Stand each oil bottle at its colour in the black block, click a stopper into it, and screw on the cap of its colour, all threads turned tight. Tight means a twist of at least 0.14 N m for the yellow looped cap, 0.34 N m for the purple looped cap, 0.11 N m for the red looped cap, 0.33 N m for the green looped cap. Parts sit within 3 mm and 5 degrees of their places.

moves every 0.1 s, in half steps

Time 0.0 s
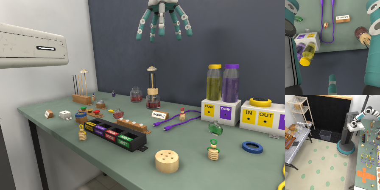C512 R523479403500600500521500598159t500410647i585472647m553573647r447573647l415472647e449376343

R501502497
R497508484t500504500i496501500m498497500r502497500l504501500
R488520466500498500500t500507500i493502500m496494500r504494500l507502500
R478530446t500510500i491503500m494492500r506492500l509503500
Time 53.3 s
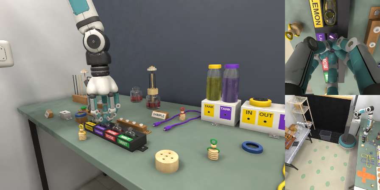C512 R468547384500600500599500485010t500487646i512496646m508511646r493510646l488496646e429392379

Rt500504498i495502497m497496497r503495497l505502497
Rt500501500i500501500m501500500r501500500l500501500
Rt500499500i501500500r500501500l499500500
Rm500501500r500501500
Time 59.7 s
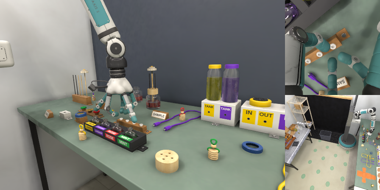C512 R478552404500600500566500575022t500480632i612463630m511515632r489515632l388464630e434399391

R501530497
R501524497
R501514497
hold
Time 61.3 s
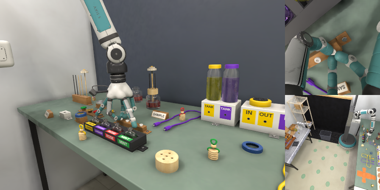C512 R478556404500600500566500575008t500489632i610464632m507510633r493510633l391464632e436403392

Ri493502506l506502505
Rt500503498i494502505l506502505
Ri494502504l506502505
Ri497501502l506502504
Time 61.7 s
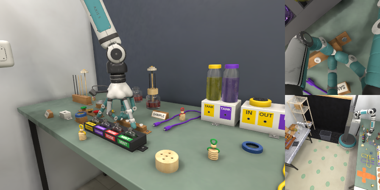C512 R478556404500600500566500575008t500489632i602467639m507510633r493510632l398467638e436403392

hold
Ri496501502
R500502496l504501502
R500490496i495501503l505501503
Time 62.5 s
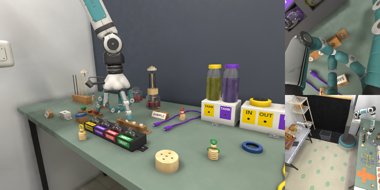C512 R475546403500600500566500575008t500489632i594470643m507510633r493510632l407470643e431396390

R442458468
R428474462
R420490459
R437508466
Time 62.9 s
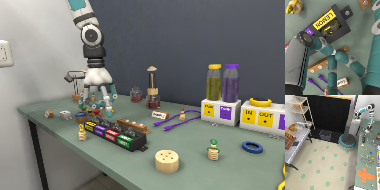C512 R459541395500600500566500575008t500489632i594470643m507510633r493510632l407470643e422386386

R460520477
R483520488
hold
R501502497
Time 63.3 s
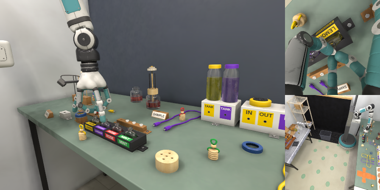C512 R456544394500600500566500575008t500489632i594470643m507510633r493510632l407470643e422387385

hold
hold
R500510496
R500518496
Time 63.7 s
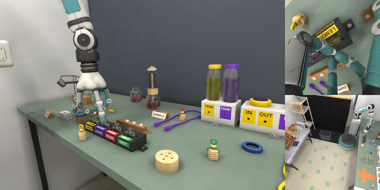C512 R456545394500600500566500575008t500489632i594470643m507510633r493510632l407470643e423387385

R501520497
R501518497
R501512497
hold
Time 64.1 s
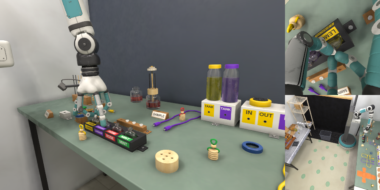C512 R456548394500600500566500575008t500489632i594470643m507510632r493510632l407470643e425389386

hold
R500510496t500505496i501499499m497497497r503497497l498499499
R500518496t500512490i503499498m493491492r507492492l496499498
R500522496t500518483i502499499m489486486r511486486l498499499
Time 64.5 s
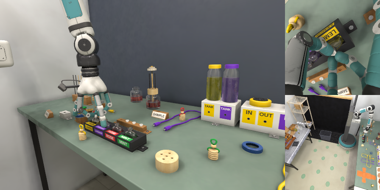C512 R456548394500600500566500575008t500489631i595469642m507510632r493510632l404469642e426390386

R498526496i499500500m489485485r511485485l501500500
R498530496t500517485i498501501m489486486r511486486
R498534496t500517486m489486487r511486487
R498534496l501500501
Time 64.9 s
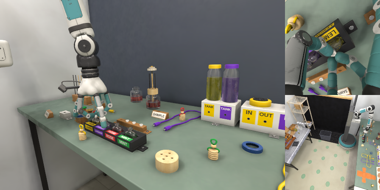C512 R456549394501600500566500575009t500488630i594470643m508510630r492510630l406469643e427391386

hold
hold
R498520496t500517488i498501501m489486489r510486489l502501501
R497510495t500515491i496501502m491489492r509489492
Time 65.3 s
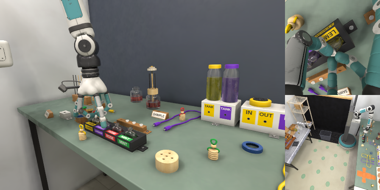C512 R456549394500600500566500575009t500488630i593470643m508510631r493510630l407470644e427391386

R497502495t500512493i494502503m493491494r507491494l503501502
R498496496t500508496i493502503m495493496r505493496l506502503
R498492496t500505497m496495497r503495497l504501502
R498490496t500503498i501499499m497497498r502497498l499500499
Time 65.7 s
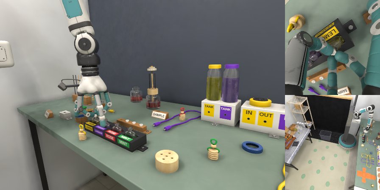C512 R456548394500600500566500575008t500489632i586472646m508509632r493509632l412471646e425389386

Ri508497496l494498496
Ri511496495l491497495
Ri510497495l491497495
Ri507498496l493498496
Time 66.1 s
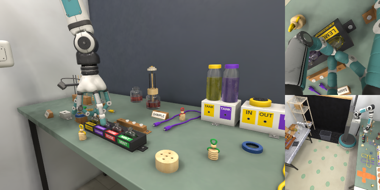C512 R456547394500600500566500575008t500489632i597468641m507509633r493509632l403468641e425389386

hold
R501508497i503499498r502498498l497499498
R501512497
R501510497
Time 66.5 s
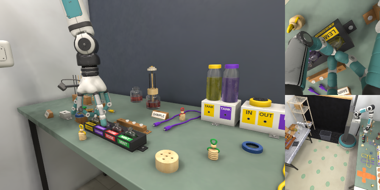C512 R456548394500600500566500575008t500489632i600467639m507509633r493509632l399467639e425389386

hold
R500504496
hold
hold
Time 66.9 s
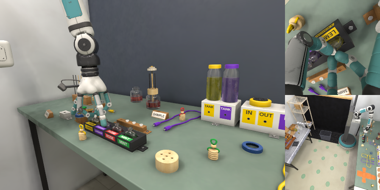C512 R456548394500600500566500575008t500489632i600467639m508509633r493509632l399467639e426390386

Rt500502499m499499499r501499499
Rt500500499m500499500r500499500
Rt500499500m500501500r500501500
Rm501501500r499501500
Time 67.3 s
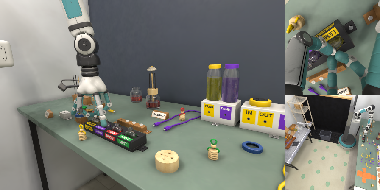C512 R456548394500600500566500575009t500488632i600467639m508510632r493509632l399467639e426390386

Rt500498500m501502500r499502500
Rr499502500
R501502497t500495500m503505500r497504500
Ri506498496l494498496
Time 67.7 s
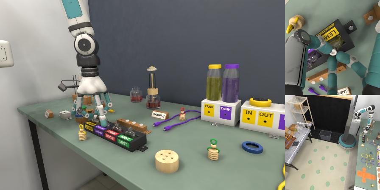C512 R456548394500600500566500575014t500485632i600467639m509512632r491512632l399467639e426390386

Ri509497493l491497493
Ri509497493l492497493
Ri507498494
Rl495498496
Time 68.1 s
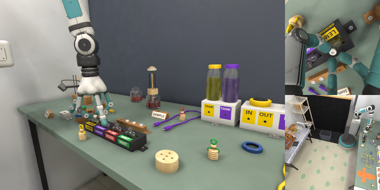C512 R456548394500600500566500575020t500483632i611464631m511515632r489514632l393465634e426390386

hold
Rm499500500l494498495
Ri501500499l497499497
Rl499500499
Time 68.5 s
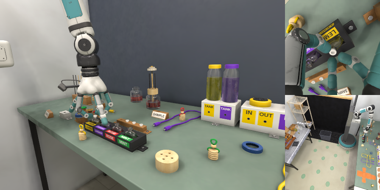C512 R456548394500600500566500575020t500483632i612464629m510515632r489514632l388463630e426390386

hold
R507494496t500498500m501500500r500501500l498500498
R520478499
R545472505t500499500l497499497
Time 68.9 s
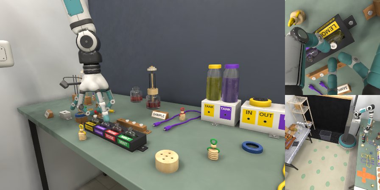C512 R459545394500600500566500575022t500481632i613464629m511515632r489515632l389464631e424388385

R578480509
R599492511500502500500
R606502512
R588512510
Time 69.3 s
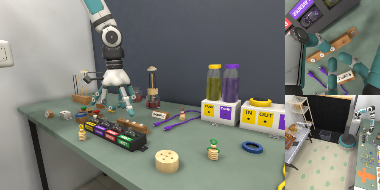C512 R480543397500600500567501574022t500481632i613464629m511515632r489515632l388464630e429393386

R556522506
R528522502
R511512499
hold
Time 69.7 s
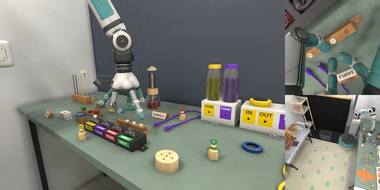C512 R485547398500600499567501574022t500481632i613464629m511515632r489515632l388464630e433398387

hold
R499518498
R499534498500498500500
R499540498
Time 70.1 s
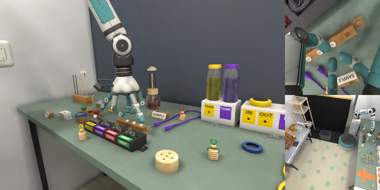C512 R485551398500600499566501575022t500481632i613464629m511515632r489515632l388464630e435400387

R501534497
R500528496
R500522496502500499500
R499514498
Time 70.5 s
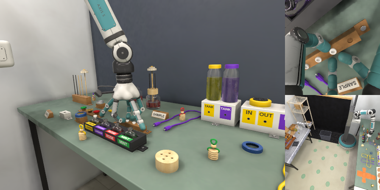C512 R485556398500600500566500575022t500481632i613464629m511515632r489515632l388464630e438404388

hold
hold
hold
Rt500503500m498498500r502497500l499499499
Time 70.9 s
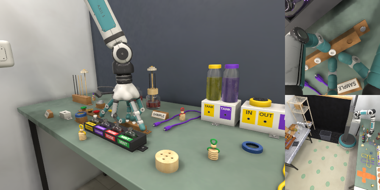C512 R485556398500600500566500575022t500481632i613464629m511515632r489515632l388464630e438405388

R501500497t500505500m497497500r503496500
Rm497496500
Rt500505500m497496500r503496500l499500499
R501502497t500505500m497496500r503496500
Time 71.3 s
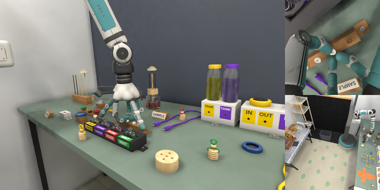C512 R485556398500600500566500575010t500487632i613464629m508511633r492510633l388463630e438405388

Rt500505500m497496500r503496500
Rt500505500m497496500r503496500
Rt500501499m499499499r501499499
Rt500503496i497501503m498497496r502497496l501500501
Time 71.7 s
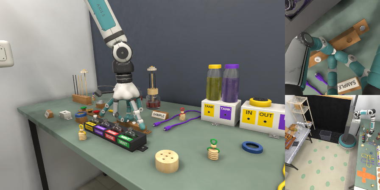C512 R485556398500600500566500575008t500489634i613464629m507510634r493509634l389464631e438404388

Rt500504496i495501505l504501503
Rt500504497i494502505l506502505
Ri494502505l506502505
Ri494502505l506502505
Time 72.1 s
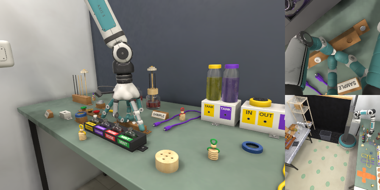C512 R485556398500600500566500575008t500488633i606466635m507510633r493509633l395466636e438405388

Ri494502505m498498498l506502504
Ri494502504l503501502
hold
Ri497501502l503501502
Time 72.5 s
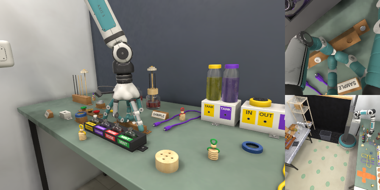C512 R485556398500600500566500575008t500488633i599468640m507510633r493509633l399467639e438405388

R501492497i496501503
R498474496
R489460487i498501501r502497498l502501501
R474454475i501500499
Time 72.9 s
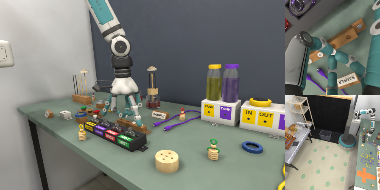C512 R483550397500600500566500575008t500489633i596469642m507510633r493509633l403468641e435400387

R456460459
R439472443i499500500l502501501
R437486440
R448496452i497501502l503501501
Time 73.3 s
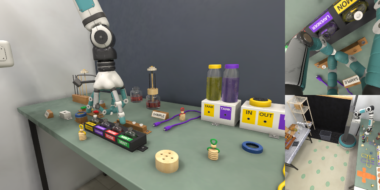C512 R472544387501600500566499575008t500489633i596469642m507510633r493509633l404469642e428391381

R467502469
R486504485
hold
R501502497
